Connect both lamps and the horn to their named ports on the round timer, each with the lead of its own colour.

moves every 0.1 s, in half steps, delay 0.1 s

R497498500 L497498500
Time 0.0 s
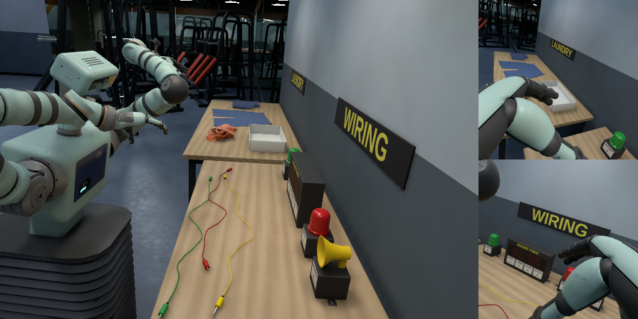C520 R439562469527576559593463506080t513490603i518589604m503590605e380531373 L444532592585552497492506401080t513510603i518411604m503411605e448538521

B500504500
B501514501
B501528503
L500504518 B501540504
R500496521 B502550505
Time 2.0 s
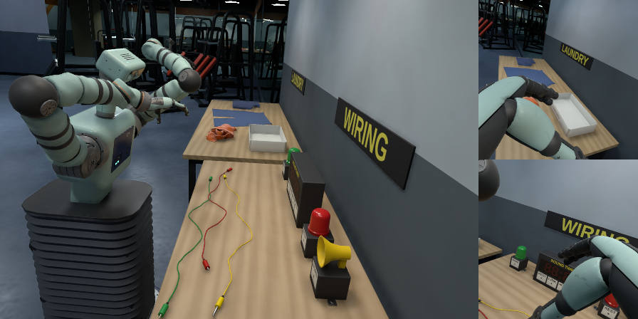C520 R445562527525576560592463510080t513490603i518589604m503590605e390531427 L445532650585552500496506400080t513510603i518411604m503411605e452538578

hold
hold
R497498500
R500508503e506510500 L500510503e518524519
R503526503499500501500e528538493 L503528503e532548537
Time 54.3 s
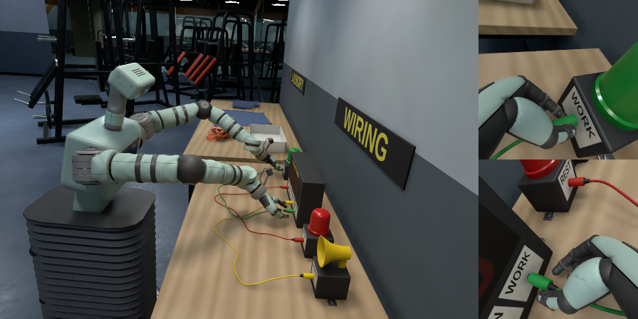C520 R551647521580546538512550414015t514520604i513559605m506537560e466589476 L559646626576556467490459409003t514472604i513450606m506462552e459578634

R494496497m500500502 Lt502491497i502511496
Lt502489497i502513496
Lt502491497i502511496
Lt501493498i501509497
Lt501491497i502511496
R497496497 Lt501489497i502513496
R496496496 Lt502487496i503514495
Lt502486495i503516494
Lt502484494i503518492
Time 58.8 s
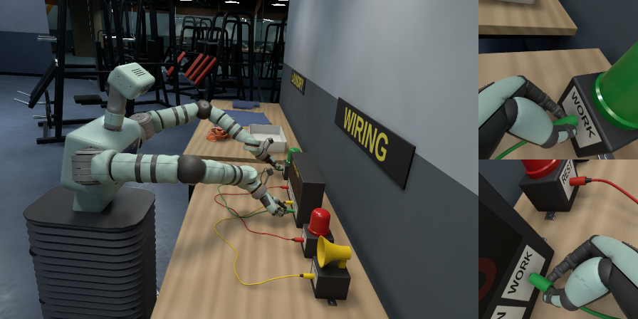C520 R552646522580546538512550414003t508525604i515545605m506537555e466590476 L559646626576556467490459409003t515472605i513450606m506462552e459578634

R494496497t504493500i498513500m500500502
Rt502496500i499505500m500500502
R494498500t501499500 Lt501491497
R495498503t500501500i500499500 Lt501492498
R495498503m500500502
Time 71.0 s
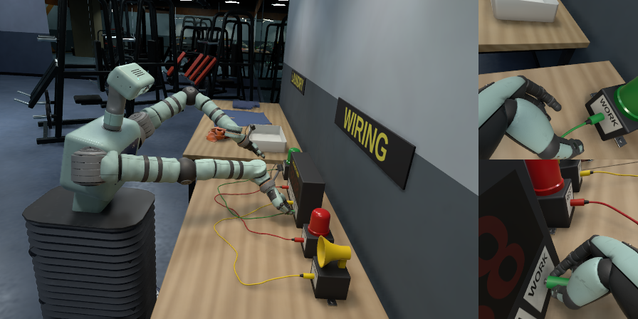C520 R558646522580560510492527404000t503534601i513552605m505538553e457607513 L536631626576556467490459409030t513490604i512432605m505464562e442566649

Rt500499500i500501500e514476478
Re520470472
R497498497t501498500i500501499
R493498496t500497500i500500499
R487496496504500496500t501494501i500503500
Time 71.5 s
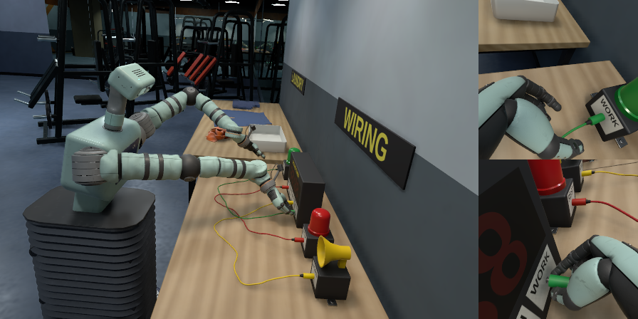C520 R559646523580559510493527404001t502532601i512555606m505538553e460601508 L536632626576556467490459409030t513490604i512432605m505464562e442566649

R481496494508504491500t505489502i500506500m500500503
R478496494508506491500t507490503i500506500m500500505
R480498495510504492500t507493502i500502500
R481498497510504492500t505496501m500500505
R483498498510506492500t503498501i500498500m500500504
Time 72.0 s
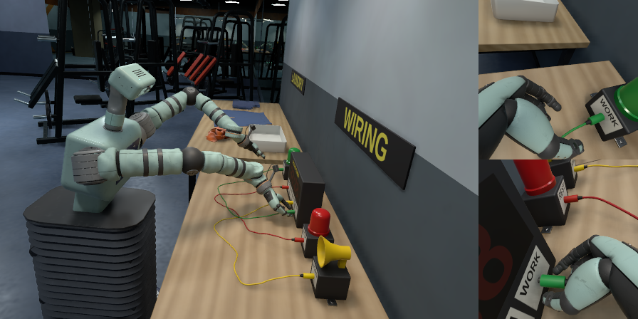C520 R555646522584553511492533406015t509522604i512561605m505538557e463591501 L536631626576556467490459409030t513490604i512432605m505464562e442566650

R481498497510506492500t502499501m500500502
R481498497510504492500m500500502
R484498497510504492500t501500500
R484498497510506492500
R484498497508506491500
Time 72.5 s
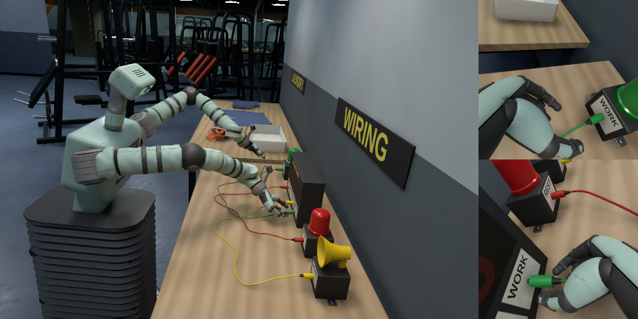C520 R551646522589545512491542410016t512520605i513559605m505537561e464587497 L536631626576556467490459409030t513490604i512432605m505464562e442566649

R486498498507504493500m500499501
R490498499505502497500
hold
hold
R498498496t500503500i500497500
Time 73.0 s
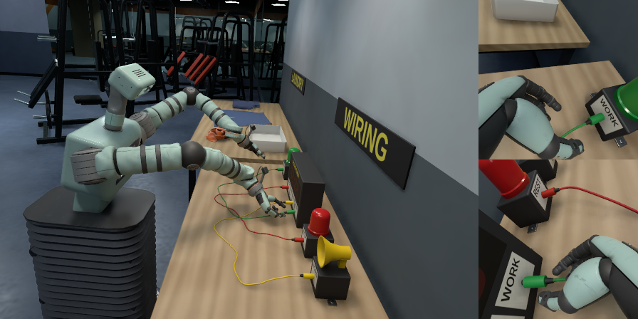C520 R549647522591540511490547412015t512520605i513559605m506536562e464585495 L536631626576556467490459409030t513490604i512432605m505464562e442566649

Rt500506500i500494500
R497498495
R497498495t500505500i500494500
R498498496t501505500i501494500
Rt501505500i501494500
Rt500505500i501494500
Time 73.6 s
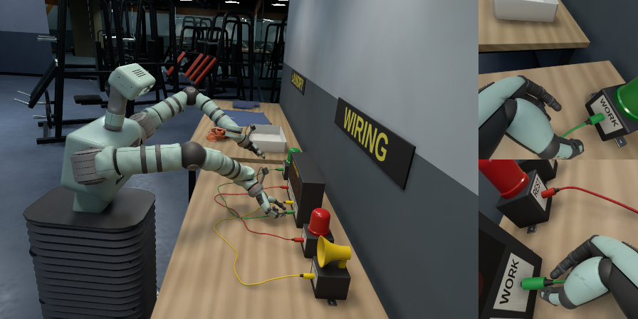C520 R549647522591540511490547412005t512526605i513552606m506536562e465585495 L536631626576556467490459409030t513490604i512432605m505464562e442566649

R498496496t500505500i501494500
Rt500505500i501494500
R497496497i500497500
Rt501506498i501493497
Rt502511495i502488495m500500498
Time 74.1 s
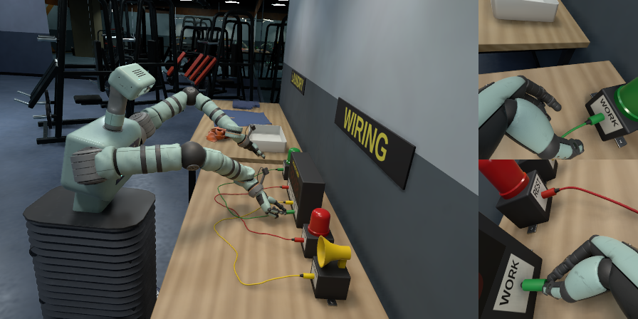C520 R549647521591540511490547412000t513532605i514546606m505536562e465585495 L536631626576556467490459409030t513490604i512432605m505464562e442566649

Rt502515494i503485493m500500497
Rt501506497i501494497
Rt500504498i500495498m500500497
Rm500500497
Ri501495499
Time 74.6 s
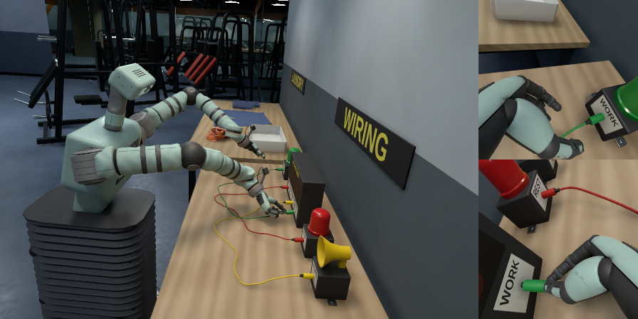C520 R550647521591540511490547412000t513534603i514543605m506536558e465585495 L536631626576556467490459409030t513490604i512432605m505464562e442566649

Rt500502499i500499499m499500500
Rt500496500i499506500m500500503
Rt500492501i499511500m500500505
Rt500492501
hold
hold
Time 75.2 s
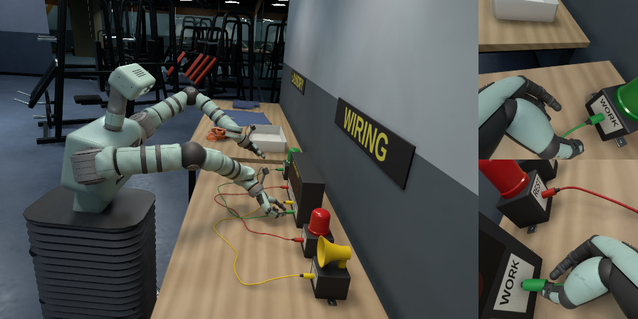C520 R550647521591540511490547412004t512527604i513552605m505536562e465585495 L536631626576556467490459409030t513490604i512432605m505464562e442566649

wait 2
R497498497
R496500499
R497500500
R499500499
R497500497
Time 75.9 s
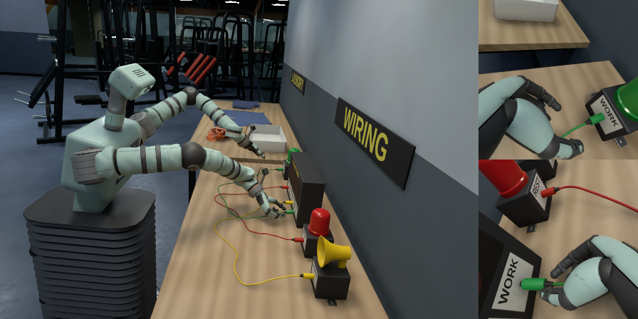C520 R550648522591540511490547412007t512525604i513553605m505536562e465586495 L536631626576556467490459409030t513490604i512432605m505464562e442566649

R496500499
hold
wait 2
Rt500505500i500497500
hold
Rt500505500i500496500
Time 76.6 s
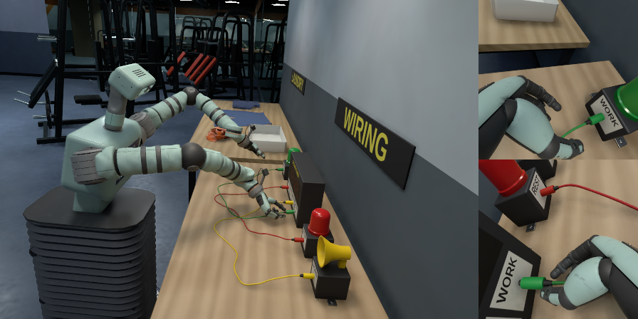C520 R549648522591540511490547412004t513527604i513552605m505536562e465586495 L536631626576556467490459409030t513490604i512432605m505464562e442566649

Rt500505500i500496500
Rt500504500i500496500
Rt500505500i500496500
Rt500501500i500499500
Rt501507497i501494497m500500499
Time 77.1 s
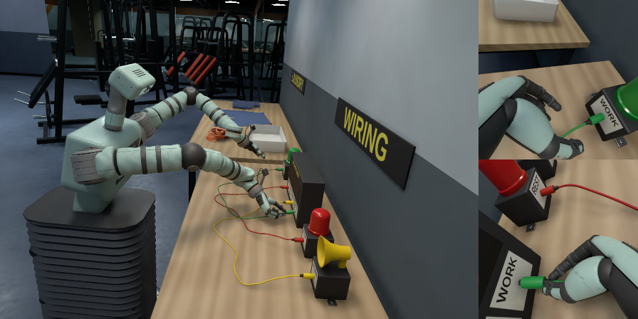C520 R549648522591540511490547412000t512531605i513548606m505536562e465586495 L536631626576556467490459409030t513490604i512432605m505464562e442566649

Rt502515494i503486494m500500497
Rt502519493i503483493
Rm500500497
Rm500500497
R499496499
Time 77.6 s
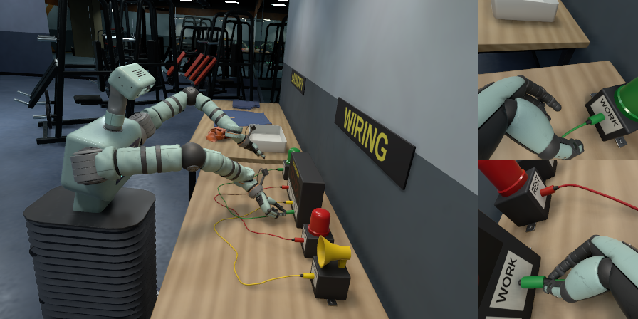C520 R549648522591540511490547412000t512534604i514547605m505537559e465586495 L536631626576556467490459409030t513490604i512432605m505464562e442566649

Rm500500497
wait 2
Rm500500498
R499494499
R500492497
R500492497m500501498
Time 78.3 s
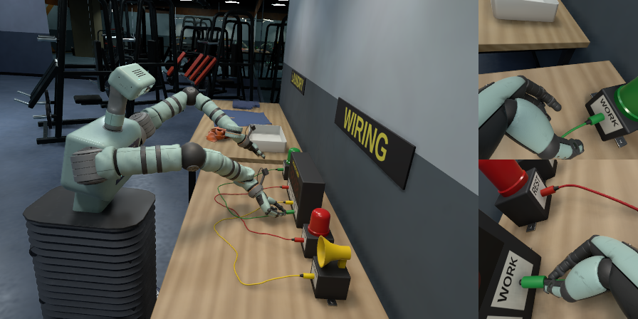C520 R549648522591540511490547412000t512534604i514548605m506537554e464586496 L536631626576556467490459409030t513490604i512432605m505464562e442566649

R500492497
R500492497
hold
hold
R503494497
R504494498
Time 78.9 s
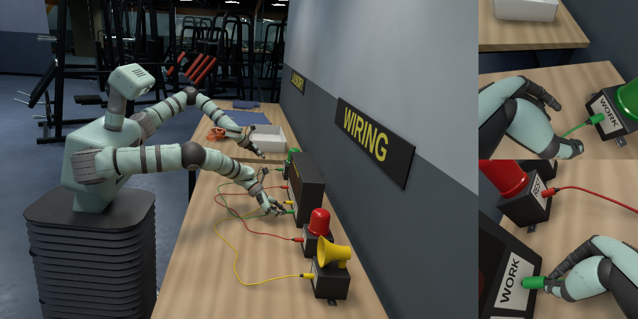C520 R549647522591540511490547412000t512534604i514548605m506538553e464585495 L536631626576556467490459409030t513490604i512432605m505464562e442566649

R507496498
R510496498
R511496499
R513498498
R513498498
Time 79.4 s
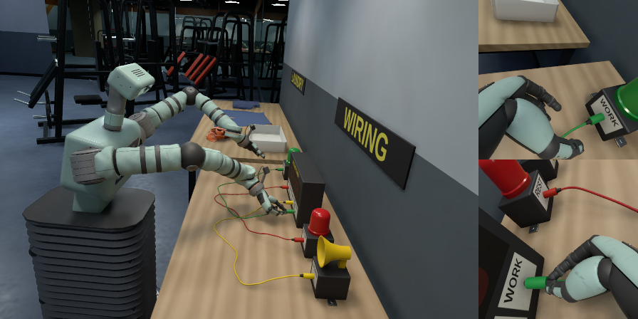C520 R550646522591540511489547412000t510534604i513548605m506538553e464586496 L536631626576556467490459409030t513490604i512432605m505464562e442566649

R513496498
hold
hold
hold
R510496498
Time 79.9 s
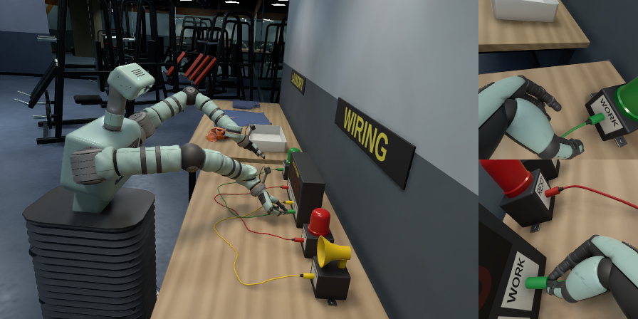C520 R551647522591540511489547412000t509535604i513548605m506538553e464587497 L536631626576556467490459409030t513490604i512432605m505464562e442566649

R513496498
R513498498
R515498498
hold
R515500498500500497500
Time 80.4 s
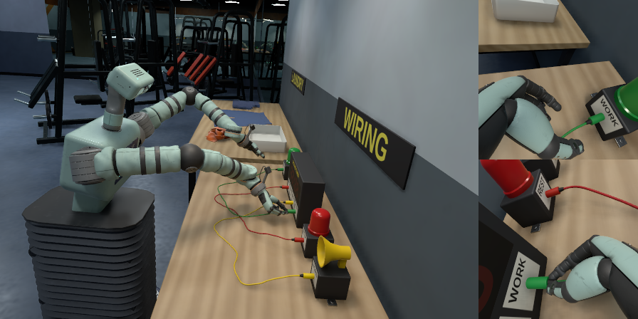C520 R552646522591541511489547412000t508535604i513548605m506538553e464588497 L536631626576555467490459409030t513490604i512432605m505464562e442566649

R511500497
R507498498
R503498497
R500498497
hold
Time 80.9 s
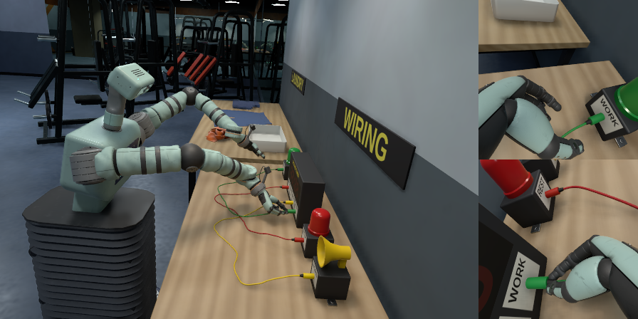C520 R551646522591540510489547412000t509534604i514548605m506538553e464587497 L536631626576556467490459409030t513490604i512432605m505464562e442566649

hold
Rt505515494
Rt504507497i501492497m500500502
R501498499t504489500i500508500m500499503
Rt503478500i499520500m500499508
Rt503476500i499522500m500499505
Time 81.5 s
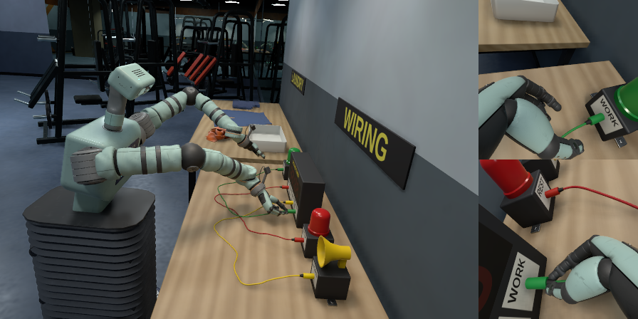C520 R551646522591540510490547412000t510532604i513548605m506537554e464587497 L536631626576556467490459409030t513490604i512432605m505464562e442566649

R497496497t501481500i499517500
Rt501492500i500506500m500500504
Rt500498500m500500505
Ri500499500m500500503
Rm499501502
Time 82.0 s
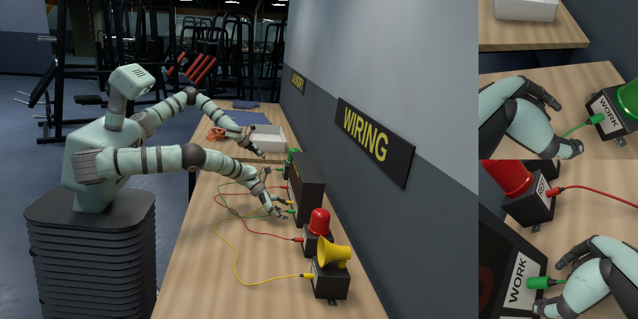C520 R552646522591540511490547412031t513509604i513570606m506536562e464587497 L536631626576556467490459409030t513490604i512432605m505464562e442566649

hold
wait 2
R494496497m500500499
R491494498
R486482498499498501500m501500499
R476468497499494504500
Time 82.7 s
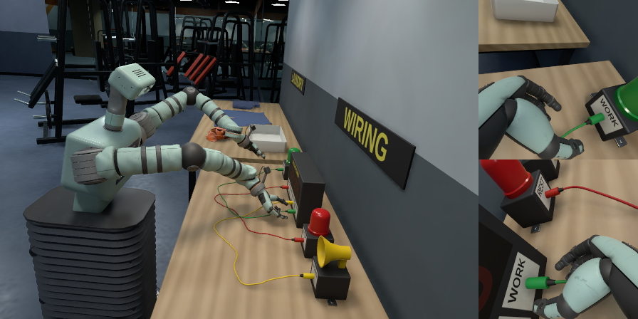C520 R551646522591540510490547412030t513510604i513569605m505537563e464586496 L536631626576556467490459409030t513490604i512432605m505464562e442566649

R463454496499490507500
R449444497499488507500
R442444496498488509500
R442454496498488509500
R455468497498490509500
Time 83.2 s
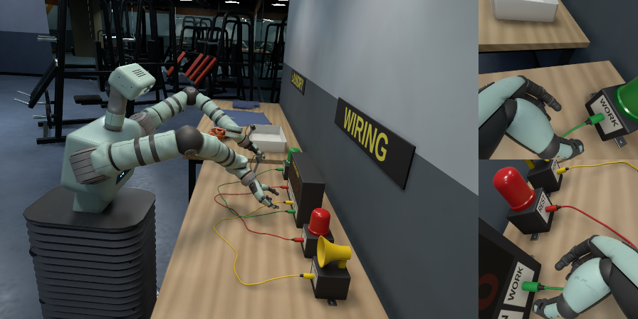C520 R540635522587545518495545411030t513510604i513569605m506537562e462569488 L536631626576556467490459409030t513490604i512432605m505464562e442566649

R470478497499494507500
R484488499500496503500
hold
hold
R497496497
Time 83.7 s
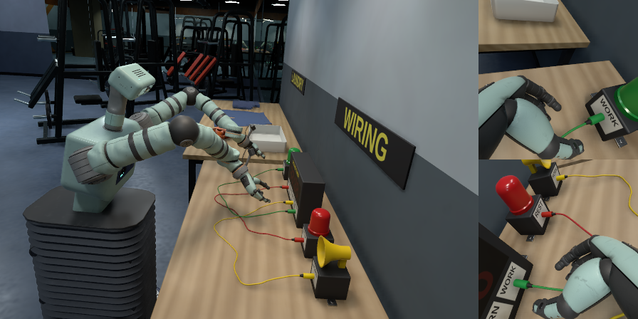C520 R533630522584549523499544410030t513510604i513569605m506537562e460562484 L536631626576556467490459409030t513490604i512432605m505464562e442566649

hold
hold
hold
hold
hold
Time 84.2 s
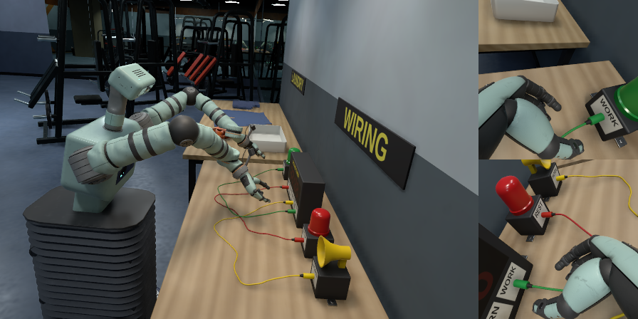C520 R533630522584549523499544410030t513510604i513569605m506537562e460562484 L536631626576556467490459409030t513490604i512432605m505464562e442566649

hold
hold
hold
hold
hold
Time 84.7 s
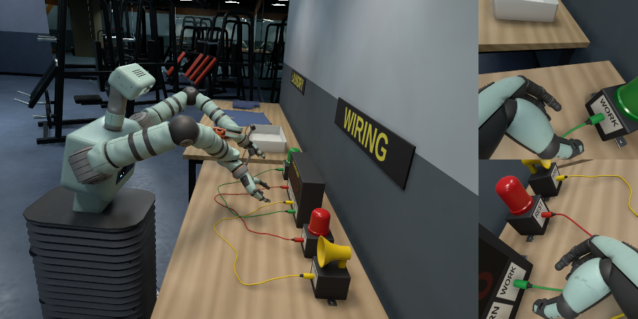C520 R533630522584549523499544410030t513510604i513569605m506537562e460562484 L536631626576556467490459409030t513490604i512432605m505464562e442566649

done
